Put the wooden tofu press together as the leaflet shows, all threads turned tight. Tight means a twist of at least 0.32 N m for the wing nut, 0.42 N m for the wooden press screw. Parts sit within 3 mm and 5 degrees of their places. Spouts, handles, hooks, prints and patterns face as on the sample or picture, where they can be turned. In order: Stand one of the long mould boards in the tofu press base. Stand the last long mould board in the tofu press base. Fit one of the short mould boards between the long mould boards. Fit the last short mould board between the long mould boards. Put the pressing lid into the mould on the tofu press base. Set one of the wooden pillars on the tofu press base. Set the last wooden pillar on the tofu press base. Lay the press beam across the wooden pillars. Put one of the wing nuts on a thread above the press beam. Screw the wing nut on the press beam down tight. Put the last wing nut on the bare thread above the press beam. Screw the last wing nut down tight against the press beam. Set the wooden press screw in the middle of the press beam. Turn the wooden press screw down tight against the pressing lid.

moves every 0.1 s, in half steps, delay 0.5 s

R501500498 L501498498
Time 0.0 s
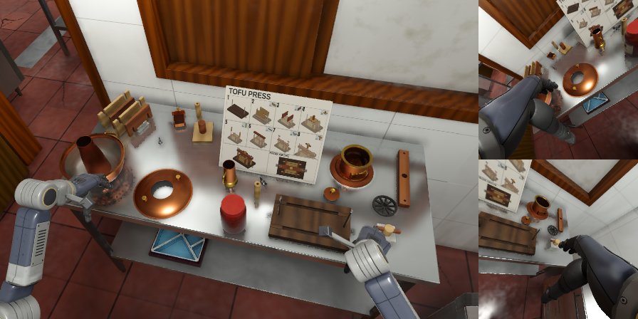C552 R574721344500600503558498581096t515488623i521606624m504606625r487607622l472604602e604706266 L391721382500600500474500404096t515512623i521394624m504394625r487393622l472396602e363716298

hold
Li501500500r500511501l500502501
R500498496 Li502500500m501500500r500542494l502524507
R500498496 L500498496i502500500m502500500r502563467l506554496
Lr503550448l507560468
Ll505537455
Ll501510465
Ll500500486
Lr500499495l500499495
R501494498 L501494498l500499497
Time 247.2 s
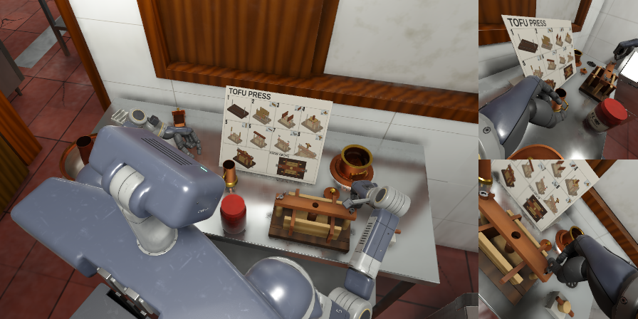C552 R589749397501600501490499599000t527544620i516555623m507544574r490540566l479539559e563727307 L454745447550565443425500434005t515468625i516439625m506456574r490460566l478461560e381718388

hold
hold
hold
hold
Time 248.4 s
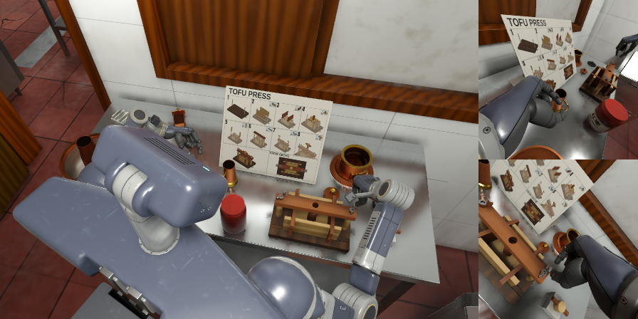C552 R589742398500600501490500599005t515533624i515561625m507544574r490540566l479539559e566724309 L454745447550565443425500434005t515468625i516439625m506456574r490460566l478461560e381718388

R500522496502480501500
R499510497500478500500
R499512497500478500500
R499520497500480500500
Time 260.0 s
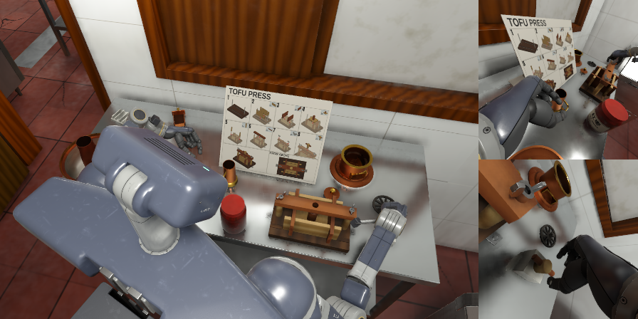C552 R625770389541591492520500598028t515517625i515576626m507544574r490540566l479539559e560731303 L454745447550565443425500434005t515468625i516439625m506456574r490460566l478461560e381718388

R499502497
R501512498
R501522498
R501526498
R499526497
R499522497
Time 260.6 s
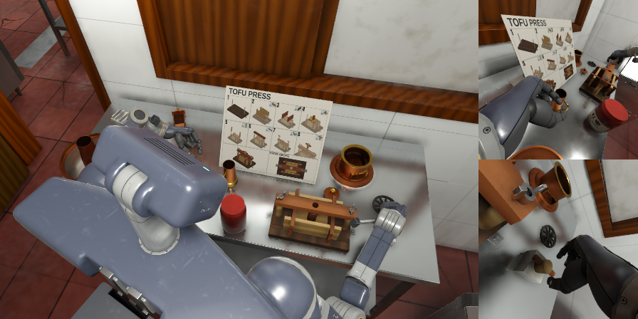C552 R624770389541591492520500598028t515517625i515576626m507544574r490540566l479539559e559731302 L454745447550565443425500434005t515468625i516439625m506456574r490460566l478461560e381718388

R499516497
R498508499
hold
hold
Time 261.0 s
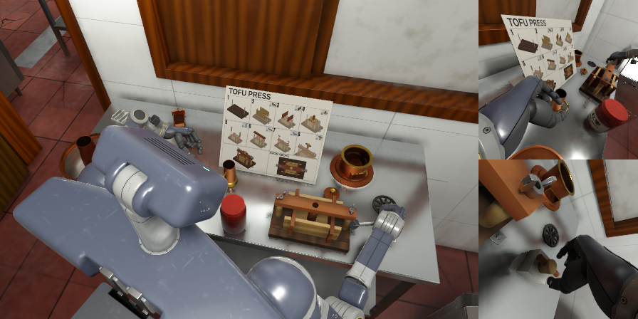C552 R625774389541591492520500598028t515517625i515576626m507544574r490540566l479539559e558731303 L454745447550565443425500434005t515468625i516439625m506456574r490460566l478461560e381718388

R499498497t500504500i500497500
Rt500506500i500494500
Rt500506500
Rt500505500i500494500
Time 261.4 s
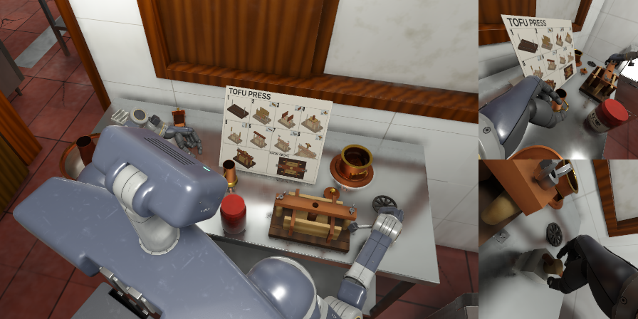C552 R625778389541591492520500598028t515517625i515576626m507544574r490540566l479539559e558732303 L454745447550565443425500434005t515468625i516439625m506456574r490460566l478461560e381718388

Rt500505500i500494500
Rt500505500i500494500
Rt500505499i500494499
Rt501511497i502489497m500500497r500500497l500500498
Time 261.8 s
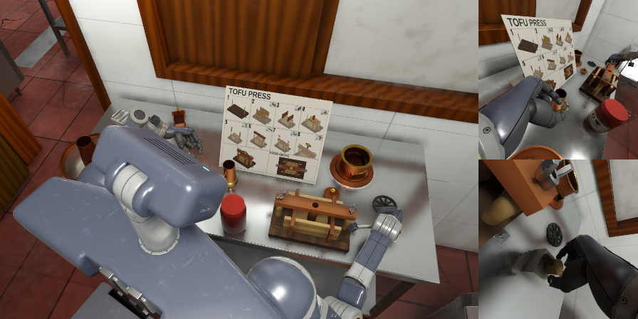C552 R625778389541591492520500598021t515522625i515572626m507544574r490540566l479539559e558732303 L454745447550565443425500434005t515468625i516439625m506456574r490460566l478461560e381718388

Rt502518495i503483495
Rm500500497r500500497l501500497
Rt501519495i502482495m500500497r500500497
Rm500500497l501501498
Rm500500497r500500497l500500498
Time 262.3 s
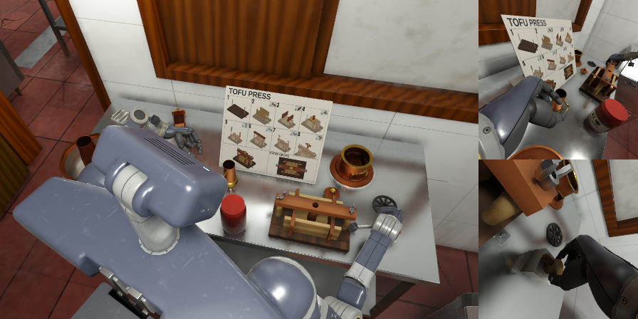C552 R625778389541591492520500598017t515525625i515569626m507544574r490540566l479539559e558732303 L454745447550565443425500434005t515468625i516439625m506456574r490460566l478461560e381718388

R499498497
R499488497t502518495m500500497r499500497l500500498
R499474497
R499458497m500500497r500501498l500501498
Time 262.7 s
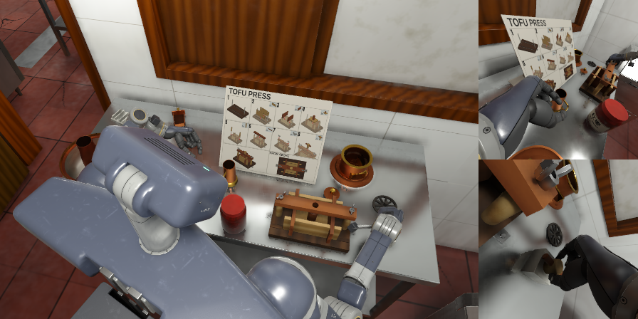C552 R625778389541591492520500598015t515526624i515568626m507544570r491540562l479539556e558732303 L454745447550565443425500434005t515468625i516439625m506456574r490460566l478461560e381718388

R499450497e515488497
R498438499
R498426499m500501498r499501499l500501499
R488412500502498501500
R477402503500496500500
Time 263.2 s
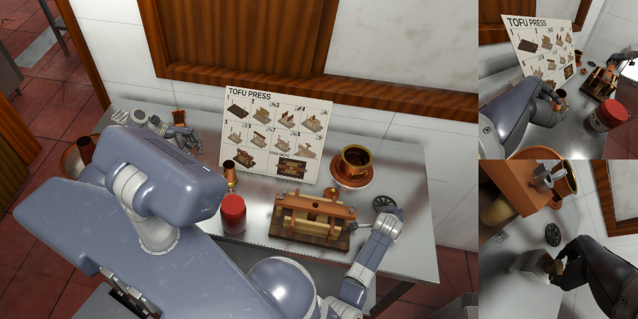C552 R625775389541591492520500598015t515526624i515568626m507544566r490540558l479540553e558732303 L454745447550565443425500434005t515468625i516439625m506456574r490460566l478461560e381718388

R459406507500494500500r500502499l500501499
R441414510500492500500
R423432514500490500500e511490509
R409450518500488500500
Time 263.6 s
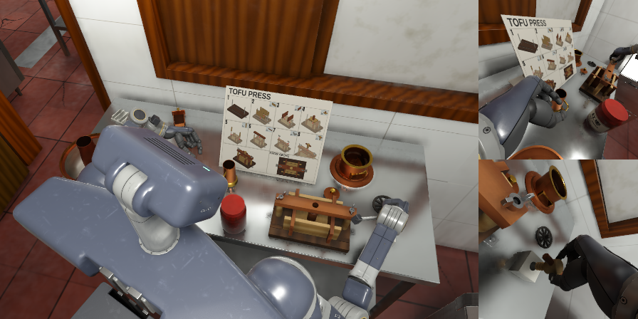C552 R624762389541591492520500598015t515526624i515568626m507544564r490541557l479541552e561729302 L454745447550565443425500434005t515468625i516439625m506456574r490460566l478461560e381718388

R402470518499486502500
R397486520499486502500
R397496520500486500500
R395502519500484500500
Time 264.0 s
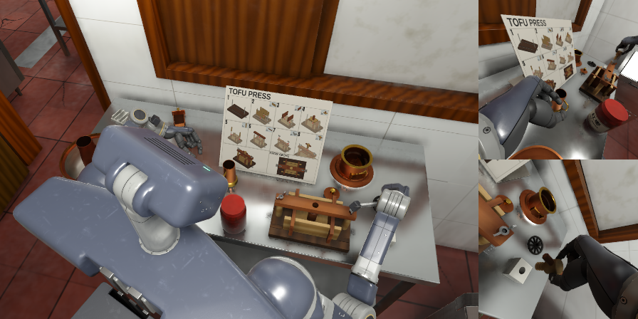C552 R616742391541591494515499599015t515526624i515568626m507545562r490543556l478542551e564727304 L455745447550565443425500434005t515468625i516439625m506456574r490460566l478461560e381718388

R395504519500484500500
R397506520500484500500e486506517
R407516518500486500500e485506514
R418528515500488500500
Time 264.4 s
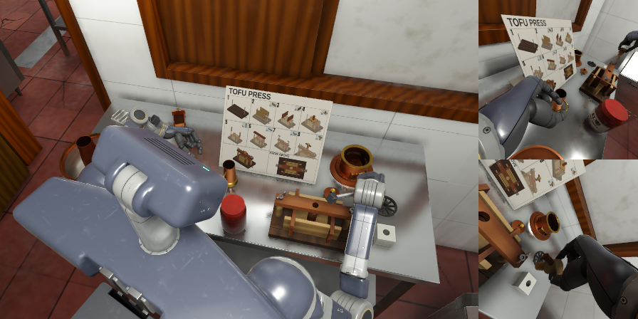C552 R595735396542591498505500600015t515526624i515568626m507545562r490543556l478542551e563728306 L454745447550565443425500434005t515468625i516439625m506456574r490460566l478461560e381718388

R447532509
R478530502500496500500
R495522497499498502500
hold
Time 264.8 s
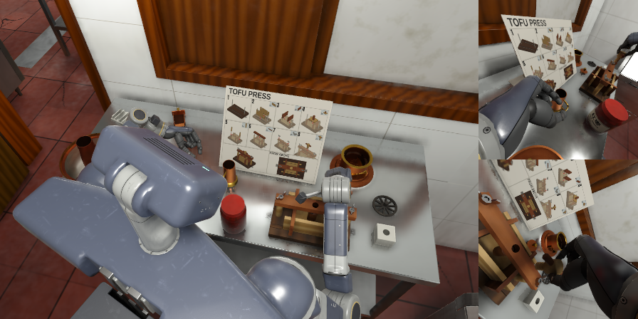C552 R572736400542591503493500600015t515526624i515568626m507545562r490543556l478542551e558731309 L454745447550565443425500434005t515468625i516439625m506456574r490460566l478461560e381718388

hold
hold
hold
hold
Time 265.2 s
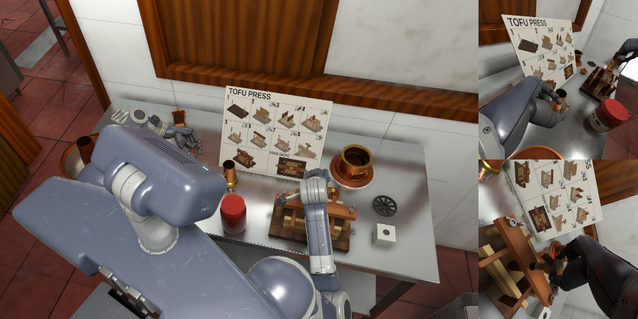C552 R559742403542590505487500599015t515526624i515568626m507545562r490543556l478542551e553734309 L454745447550565443425500434005t515468625i516439625m506456574r490460566l478461560e381718388

R502498497
hold
R502498497
hold
hold
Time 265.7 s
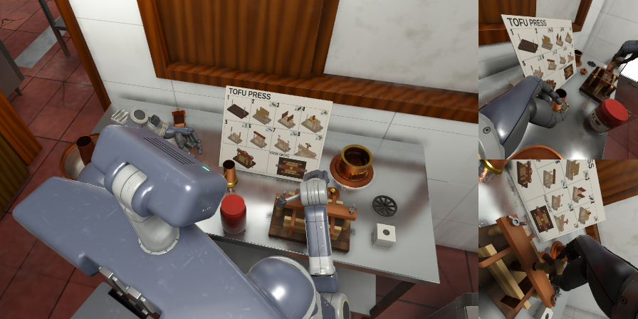C552 R559743403542591505487500599015t515526624i515568626m507545562r490543556l478542551e553734309 L454745447550565443425500434005t515468625i516439625m506456574r490460566l478461560e381718388

R502504497502500501500
R502510497503500502500
R500510496
R500506496
R499508497
R499508497
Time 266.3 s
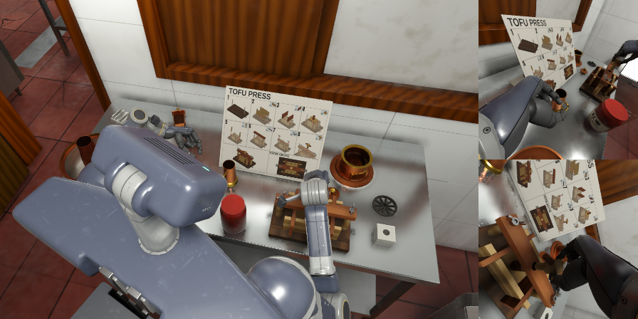C552 R560743403541591505487500599015t515526624i515568626m507545562r490543556l478542551e553734309 L454745447550565443425500434005t515468625i516439625m506456574r490460566l478461560e381718388

R499504497
hold
hold
R501500498501516498500
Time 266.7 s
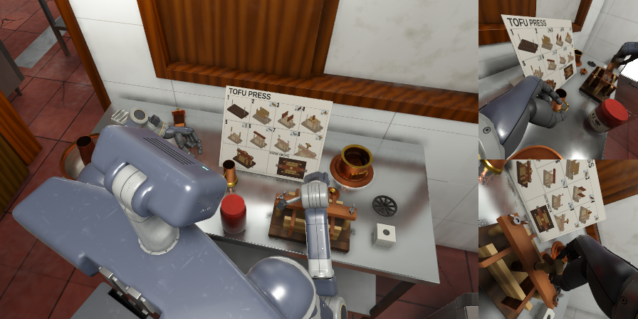C552 R560745403541591506487499599015t515526624i515568626m507545562r490543556l478542551e551735307 L454745447550565443425500434005t515468625i516439625m506456574r490460566l478461560e381718388

R501500498501532498500
R500502500500536500500
R500502500500536500500
R500500500500538500500
R501500498500534500500
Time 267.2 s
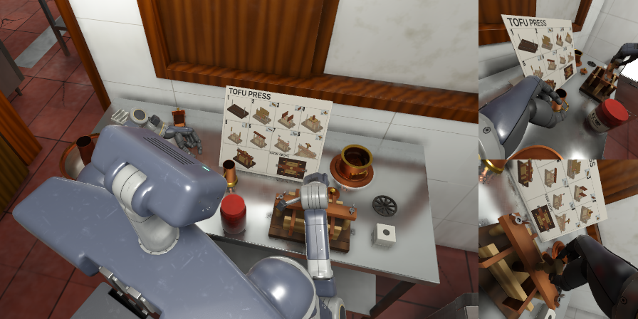C552 R560746403541591506489499599015t515526624i515568626m507545562r490543556l478542551e550736307 L454745447550565443425500434005t515468625i516439625m506456574r490460566l478461560e381718388

R501500498501520498500
hold
R500498496500502500500
hold
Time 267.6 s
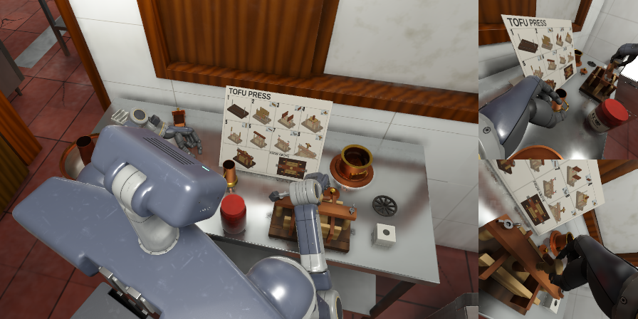C552 R560747403541591494516499599015t515526624i515568626m507545562r490543556l478542551e549735313 L454745447550565443425500434005t515468625i516439625m506456574r490460566l478461560e381718388

hold
hold
hold
R502500497503498506500t500509498i501490498
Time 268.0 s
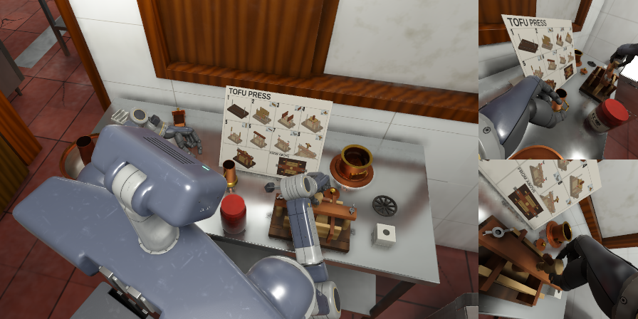C552 R560747403541591490529498596015t515526624i515568626m507545562r490543556l478542551e549735315 L454745447550565443425500434005t515468625i516439625m506456574r490460566l478461560e381718388

R502500497504498514500t500499500i500499500
R505498496505500516500t500498500i500501500
R505498496505500516500t500498500i500503500
R504500498505500516500t500497500i500504500
R504500500505500516500t500493500i500507500m500499503r500499502l500499501e510496499
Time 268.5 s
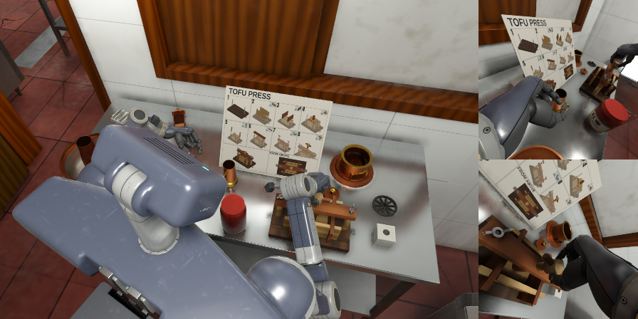C552 R560747403540591489529499596015t515526624i515568626m507545562r490543556l478542551e549735315 L454745447550565443425500434005t515468625i516439625m506456574r490460566l478461560e381718388

R504500500504500514500t500486500i500514500m500499507r500497503l501497503
R506498501504500514500m500498507r500499505l500499504
R504500500505500516500t500492500m499500506r500499503l500500505
R504500500505500516500m499500505r500500502l501499505
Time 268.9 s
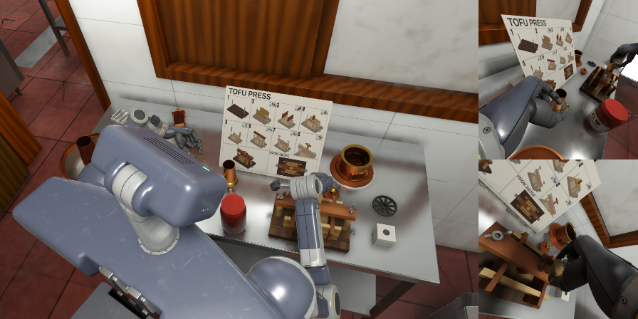C552 R560747403529596492529499596020t515523624i515571626m507545562r490543556l478542551e548735314 L454745447550565443425500434005t515468625i516439625m506456574r490460566l478461560e381718388

R504500500505500516500r500500502
R504500500505500515500r500500502l501499503
R505500498505500515500m500500501r500500502
R501502498503500515500r500500502
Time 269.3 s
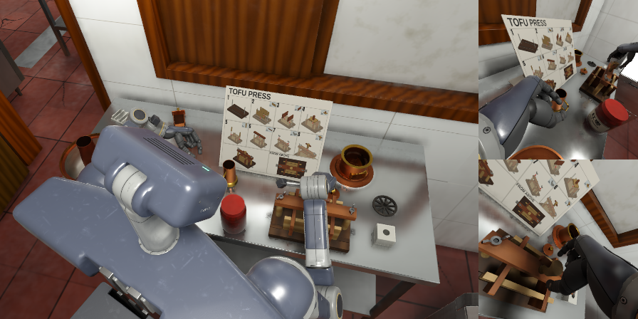C552 R561747404517598495529500596038t515510625i515584626m507543569r490541560l478540554e550735313 L454745447550565443425500434005t515468625i516439625m506456574r490460566l478461560e381718388

R481500510501494510500r500500502
R461500528501488503500r500500502
R464502544501486498500
R480502551500486500500
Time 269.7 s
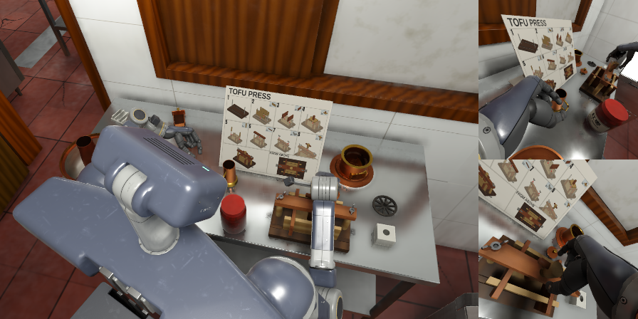C552 R561748405506600499529500596041t515508625i515585626m506543573r490541563l479539559e550735313 L454745447550565443425500434005t515468625i516439625m506456574r490460566l478461560e381718388

R506500550502486501500
R527500545502484501500
R544500527502484501500t501506500
R553500507503486499500t500507500
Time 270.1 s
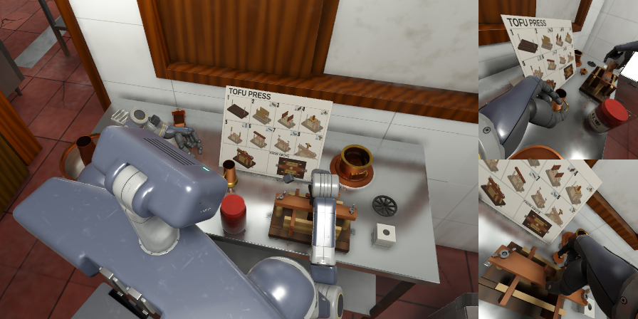C552 R556748409500600499523501597041t515508625i515585626m506543574r490541565l479539560e550734314 L454745447550565443425500434005t515468625i516439625m506456574r490460566l478461560e381718388

R554502482503486499500t498508500
R544502458500486500500t496505500e515500469
R525502440500486500500t495502500
R503502435500486500500t494498499
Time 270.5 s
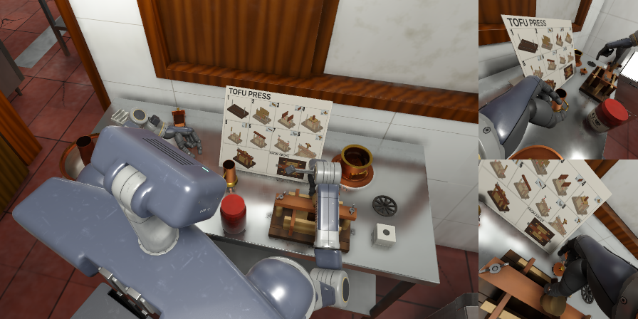C552 R558749420500600499512501599046t516503624i515585626m506543574r490541565l479539560e554729322 L454745447550565443425500434005t515468625i516439625m506456574r490460566l478461560e381718388

R475504440500484500500t495495499
R454504451500484500500t497492500
R441504474499484502500t500490500
R437504497497486501500t503490501
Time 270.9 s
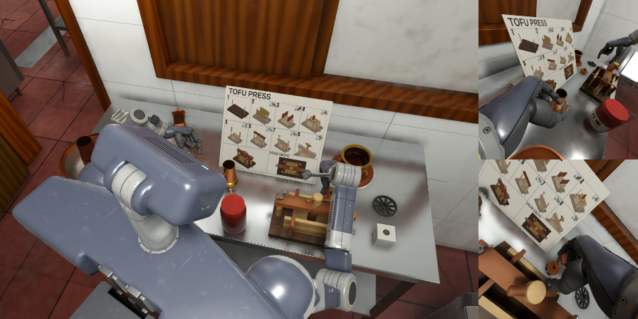C552 R567749416500600500501500600035t518514624i515585626m506543574r490541565l479539560e558727320 L454745448550565443425500434005t515468625i516439625m506456574r490460566l478461560e381718388

R441502519498486499500t506492501
R452500540500486500500t508496501
R475500552502486501500t508500501
R499500555502486501500t507504500
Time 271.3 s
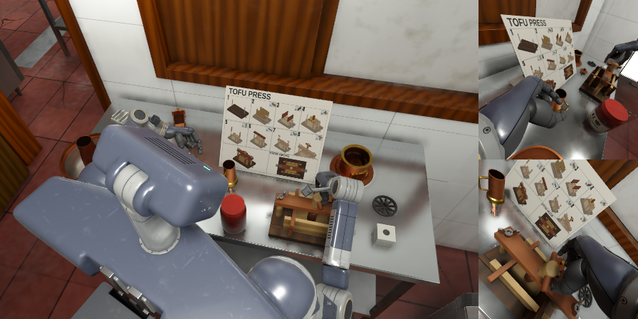C552 R561750405500600501490499599035t510514624i515585626m506543574r490541565l479539560e554732312 L455745447550565443425500434005t515468625i516439625m506456574r490460566l478461560e381718388

R524500546502486501500t505507500
R541502533500486500500t502510500
R552500509500486500500t499510500
R556500486502486501500t496508500
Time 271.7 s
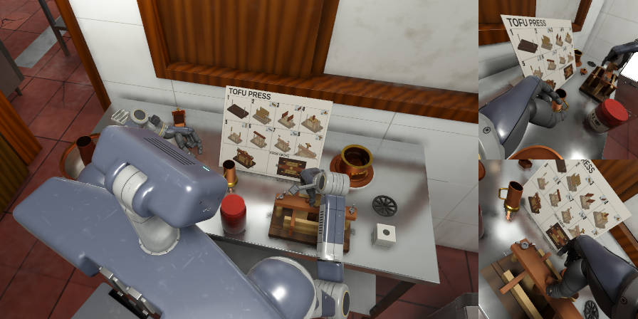C552 R551750411500600499479501598049t512501624i515585626m506543574r490541565l479539560e553732315 L455745447550565443425500434005t515468625i516439625m506456574r490460566l478461560e381718388

R548502460503488499500t494505500e518498476
R534504444501490498500t493501501
R511504435t492496501
R488504436t493493500
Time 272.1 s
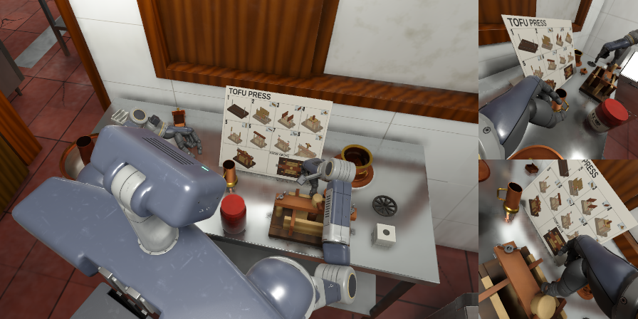C552 R556751420500600499468501595044t522505624i515585626m506543574r490541565l479539560e558726324 L454745447550565443425500434005t515468625i516439625m506456574r490460566l478461560e381718388

R465504448t496490500
R449502469t500490500
R442502492t503490500
R443502516t506493500
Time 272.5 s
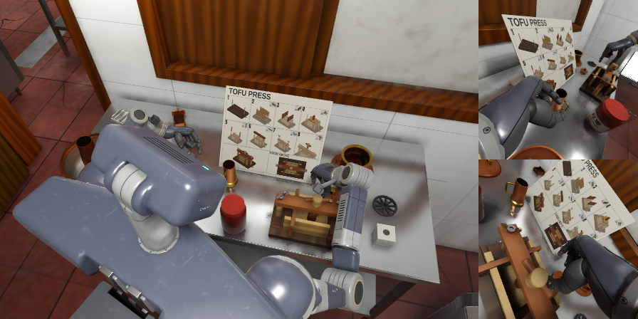C552 R564751413500600500461500592032t517518624i515585626m506543574r490541565l479539560e561725320 L454745448550565443425500434005t515468625i516439625m506456574r490460566l478461560e381718388

R456502537t508497501
R473502551t509502501
R498500556t508505501
R521500551t505509501
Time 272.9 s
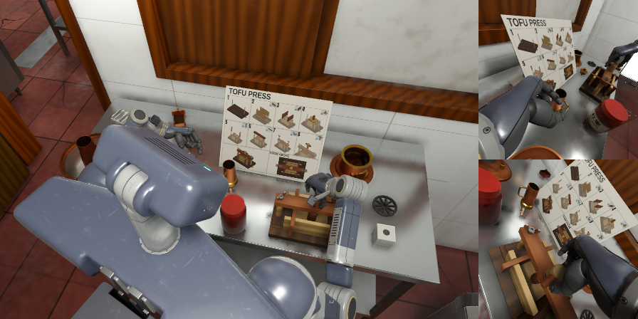C552 R556752404500600500460500592041t508508624i515585626m506543574r490541565l479539560e557731312 L455745447550565443425500434005t515468625i516439625m506456574r490460566l478461560e381718388

R544500536t501512501
R556500518t498512500
R560500492t495509500
R554502469t493505500
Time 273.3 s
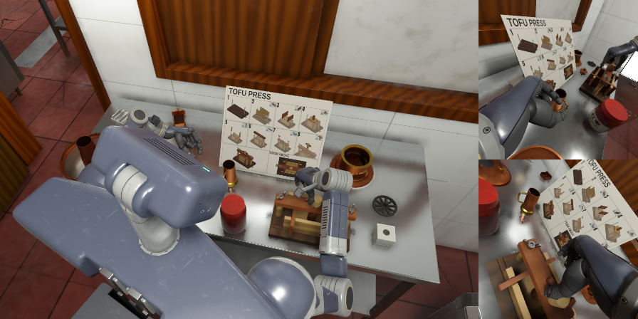C552 R549753413500600499460501592051t515498624i515585626m506543574r490541565l479539560e556730318 L455745447550565443425500434005t515468625i516439625m506456574r490460566l478461560e381718388

R539504448t492500500e509510464
R519502437t492497500
R493502436t494493500
R469504446t497490500
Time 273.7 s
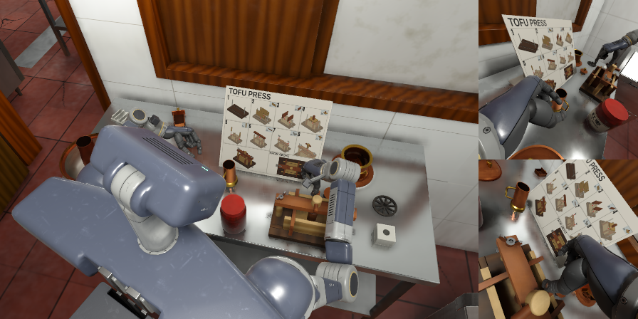C552 R557753420500600500460500592039t523511624i515585626m506543574r490541565l479539560e559725324 L454745447550565443425500434005t515468625i516439625m506456574r490460566l478461560e381718388

R451504465t500489500
R441502487t503489500
R443502511t506492500
R452502532t508496500
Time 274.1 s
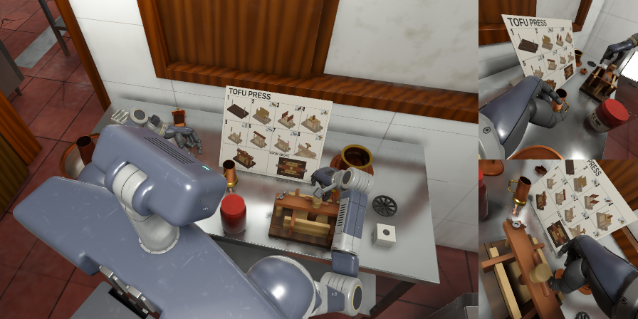C552 R563753410500600500461500592031t513518624i515585626m506543574r490541565l479539560e560727317 L454745447550565443425500434005t515468625i516439625m506456574r490460566l478461560e381718388

R471500550t509501501
R492500558t508503501
R518500554t505506500
R538500542t502509500
